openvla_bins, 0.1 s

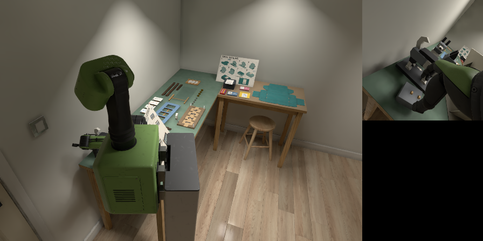R -509 204 1394, 1 78 62, 15 -62 77, 72, tips 15 4 124, 24 91 125, 6 90 125, -10 41 66. Base. Camera 1072, 2 -82 -57

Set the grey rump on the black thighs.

129 133 133 128 128 128 190 128 128 128 128 128 128 128 128 128 128 128 128 128 128 128
